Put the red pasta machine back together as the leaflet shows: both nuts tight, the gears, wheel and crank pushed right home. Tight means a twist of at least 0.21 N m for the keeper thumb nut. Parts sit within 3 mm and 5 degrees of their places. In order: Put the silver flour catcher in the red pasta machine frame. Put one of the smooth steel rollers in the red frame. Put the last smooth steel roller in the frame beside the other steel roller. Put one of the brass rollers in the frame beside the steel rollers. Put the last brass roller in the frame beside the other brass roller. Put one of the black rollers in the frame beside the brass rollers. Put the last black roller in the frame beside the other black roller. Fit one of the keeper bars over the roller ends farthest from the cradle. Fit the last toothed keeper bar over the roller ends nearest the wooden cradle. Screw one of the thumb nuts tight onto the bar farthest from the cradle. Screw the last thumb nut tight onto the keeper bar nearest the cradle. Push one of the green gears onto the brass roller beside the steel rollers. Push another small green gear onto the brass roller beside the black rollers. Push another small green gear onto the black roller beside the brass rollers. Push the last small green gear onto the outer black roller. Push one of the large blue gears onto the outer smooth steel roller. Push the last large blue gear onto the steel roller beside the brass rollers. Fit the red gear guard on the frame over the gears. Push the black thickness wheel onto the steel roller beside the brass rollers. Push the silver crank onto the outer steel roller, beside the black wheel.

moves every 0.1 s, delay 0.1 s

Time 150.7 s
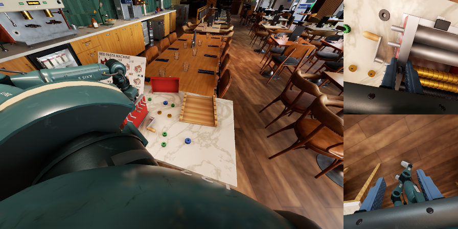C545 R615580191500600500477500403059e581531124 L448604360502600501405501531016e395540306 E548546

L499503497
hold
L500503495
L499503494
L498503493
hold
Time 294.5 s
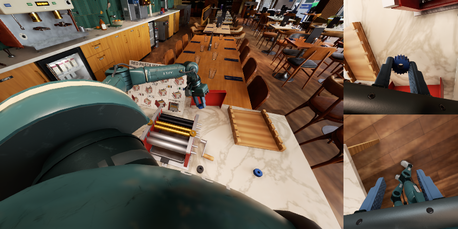C545 R615580191500600500477500403059e581531123 L542607369538591485431539561030e448554350 E548546

L458462491489494479500
L454469487488494479500
L451477483488494479500
L450484481488495480500e460458463
L448491481487495480500e468471464
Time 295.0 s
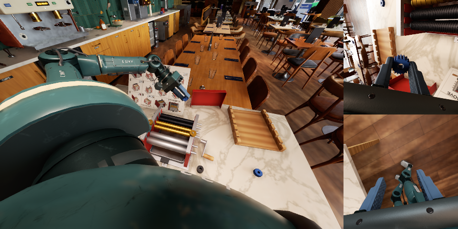C545 R615580191500600500477500403059e581531123 L517587360573564474448576540030e416534335 E548546

L448494481487496480500e475479467
L447495479487497481500e481485472
L446496478487498481500e485491476
L446498477488498482500e489496482
L447503476488499483500e492500487
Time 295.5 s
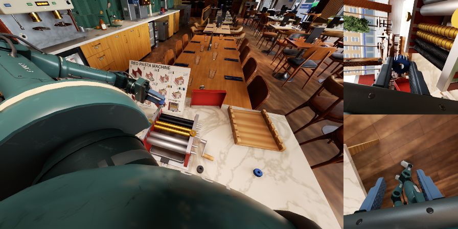C545 R615580191500600500477500403059e581531123 L489583349591528469476596515030e403523318 E548546

L452513474490499486500e497506497
L459526472492500490500
L467537471495500494500
L474545472
L480547473500501500500e519522531
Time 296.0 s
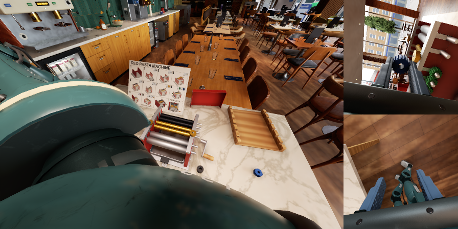C545 R615580191500600500477500403059e581531123 L467590336595501469498600498030e402526317 E548546

L485544475e525523535
L493534480e522522527
L503519486e512513514
L507508492e505505505
L505502497e501501501
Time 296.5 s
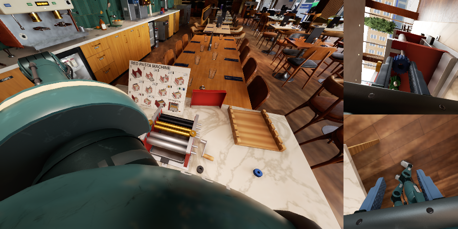C545 R615580191500600500477500403059e581531123 L459611323595499469500600497030e412537331 E548546

Le500500500
hold
hold
L501500500
L502501499501499500500
L503501499501499499500
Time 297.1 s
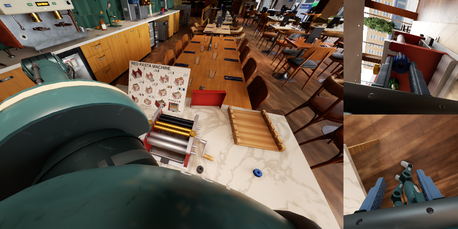C545 R615580191500600500477500403059e581531123 L461612322595500468499600497030e412537331 E548546

L504501499
L505500498
L506500498
L505500498
L505500499
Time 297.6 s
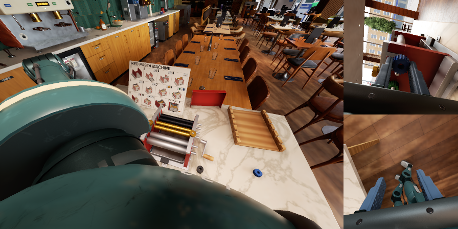C545 R615580191500600500477500403059e581531123 L463612321595499469500600498030e412538331 E548546

L505500498
L505500497
L506500497
L506500498
L505500498
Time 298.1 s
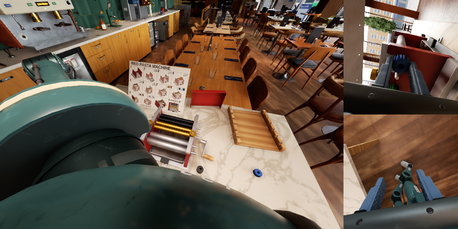C545 R615580191500600500477500403059e581531123 L466612320595499469500600498030e412538331 E548546

L505500498
L505500498
L506500497
L506500497
L505501498
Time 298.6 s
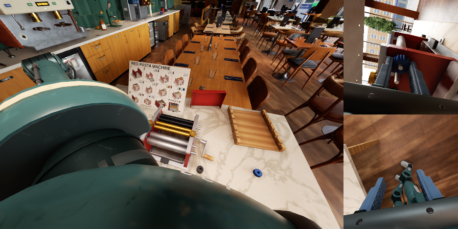C545 R615580191500600500477500403059e581531123 L469612319595499469500600498030e412538331 E548546

L504501498
hold
hold
L501500500500500500500
hold
hold
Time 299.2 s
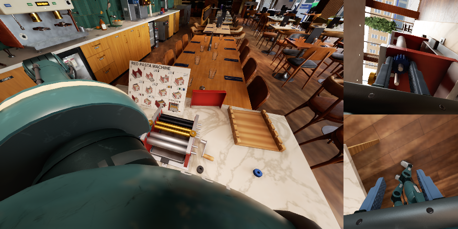C545 R615580191500600500477500403059e581531123 L469612319595499469501600498030e413538331 E548546

hold
L500500500
hold
hold
hold
L500500500500500500512
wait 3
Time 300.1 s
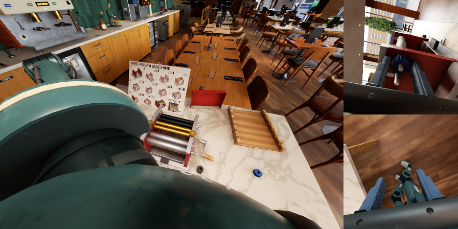C545 R615580191500600500477500403059e581531123 L469612319595499469501600498042e412538331 E548546

hold
L493500502500500501500
L484500505
L477496508499503501500
Re499500500 L474490511496507501500e501495501
L485473513491517501500
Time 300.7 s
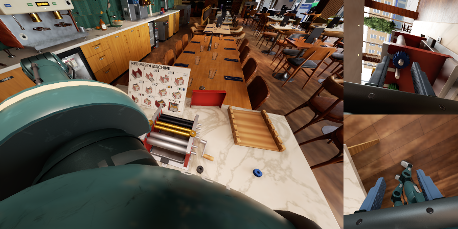C545 R615580191500600500477500403059e581531123 L463611321595500468499600497042e412537331 E548546

L500456513485528503500
L510446512484535506500
L515444510486538509503
L523450504490541513500
L531458497495543516500
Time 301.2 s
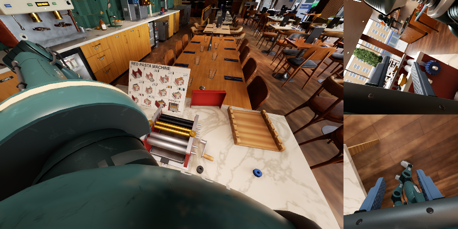C545 R615581191500600500477500403059e581531123 L463589328567495426483596479045e410531329 E548546

L539475487502540517500
L545492479508535517500
L548504473513530517500
L548509471517526516503
L548512471520521514500
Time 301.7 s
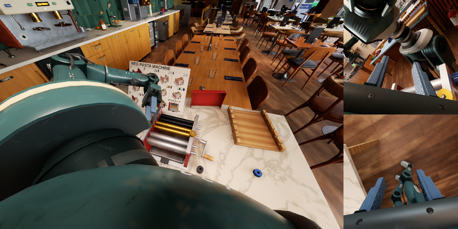C545 R615581191500600500477500403059e581531123 L481579322508511401450586506045e423543340 E548546

L548514471523518511500e555520523
L549515472526514509500e560513520
L549515472529511507500
L550516472530507505500
L551516473530504502500
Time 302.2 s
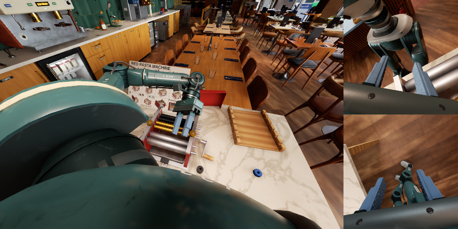C545 R615581191500600500477500403059e581531123 L510587305466553422444555562048e454553351 E548546

L552517476530501499500
L554518477529498496500
L555519480527496493500
L556521484524495491500
L558524489520494491500
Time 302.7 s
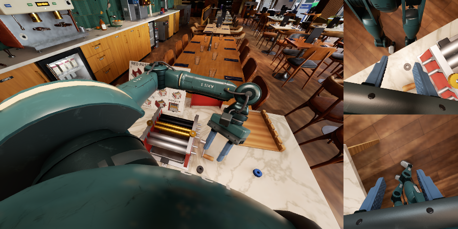C545 R615581191500600500477500403059e581531123 L538596293468586461446517583048e490551349 E548546

L558527494516494491500
L557529499513494492500
L556531503510495492500
L555532505508495492500
L555532505508495492500
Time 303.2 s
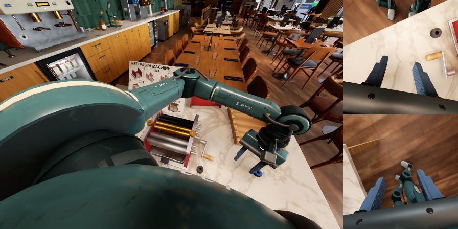C545 R615581191500600500477500403059e581531123 L570610289485598486440502580048e514552337 E548546

L552531505508495492500
L549529505507496493500
L538523505506497494500
L526516504504498496500
L513510504502498498500
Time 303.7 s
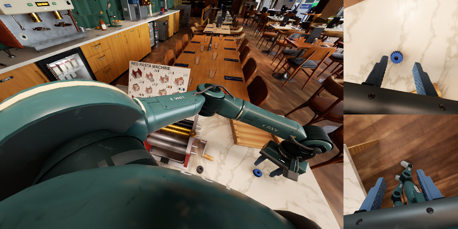C545 R615581191500600500477500403059e581531123 L596624291498600498434500576048e529556319 E548546

L504505503
hold
L500501501500500499500
hold
L499501500
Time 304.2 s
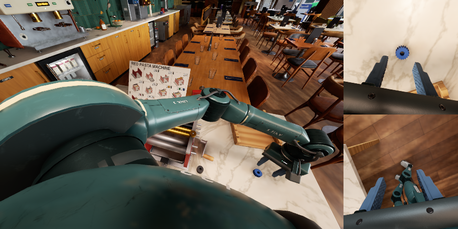C545 R615581191500600500477500403059e581531123 L600626291500600500433500575048e531557316 E548546

L499509501
L498519502
L498524502
L499524501500500500497
L500522501
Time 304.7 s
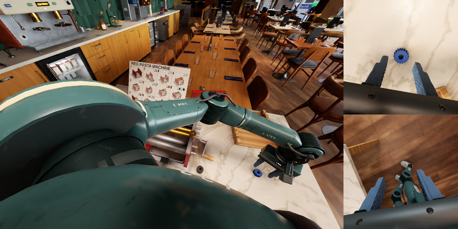C545 R615581191500600500477500403059e581531123 L599633292500600500433500575048e530560316 E548546

L500520500
L500513500
hold
hold
hold
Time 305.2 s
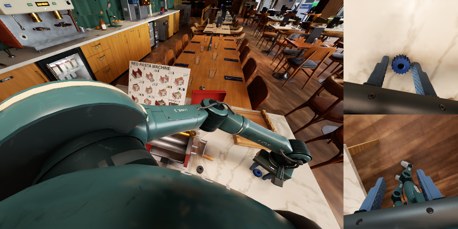C545 R615581191500600500477500403059e581531123 L599641292500600500433500575045e531564312 E548546

L500500500500500500460
L500500500500500500460
L500500500500500500460
L500500500500500500466
hold
hold
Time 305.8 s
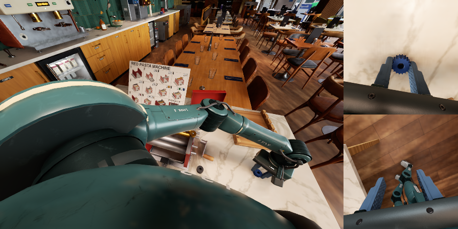C545 R615581191500600500477500403059e581531123 L599641292500600500433500575030e531564313 E548546

L500499500
L500491500
L499480501
L489476503499499497500
L477477506497497493500
L464484510496496489500
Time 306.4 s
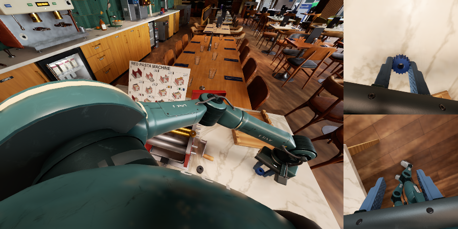C545 R615581191500600500477500403059e581531124 L598635293502600500433502574030e528561318 E548546

L456492511495495486500
L452497511494494486500
L452497511493494486500
L458497510494496488500
L468497507495497491500
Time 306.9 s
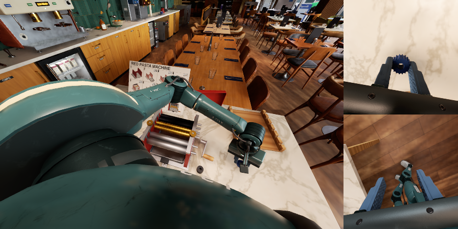C545 R615581191500600500477500403059e581531123 L578629297525597493430523567030e499560343 E548546

L482498504497498494500
L493500501
hold
hold
L500500500
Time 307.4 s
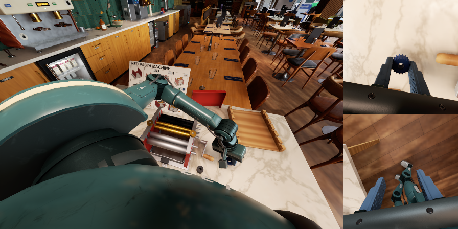C545 R615581191500600500477500403059e581531123 L566628300537592488431536563030e485562348 E548546

B503502500
B510506501
B515509501
B513508501
hold
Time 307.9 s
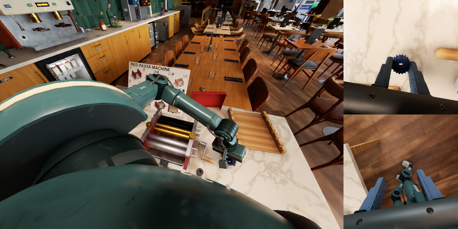C545 R615581191500600500477500403059e581531125 L566628300537592488431536563030e486562350 E548546

hold
hold
hold
hold
hold
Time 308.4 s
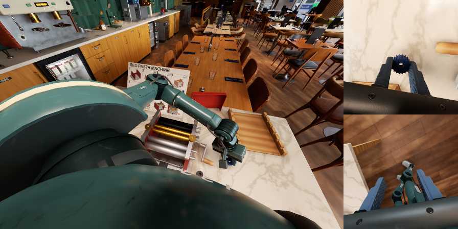C545 R615581191500600500477500403059e581531123 L566628300537592488431536563030e485561348 E548546

hold
hold
hold
L496492506
L491482513
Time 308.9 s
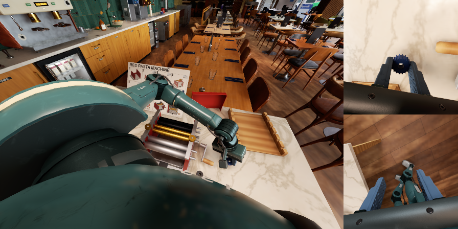C545 R615581191500600500477500403059e581531123 L566628300537592488431536563030e485561348 E548546

L486471520
L482464526
L480459530
L478457531499500500500
L477456531e462474504
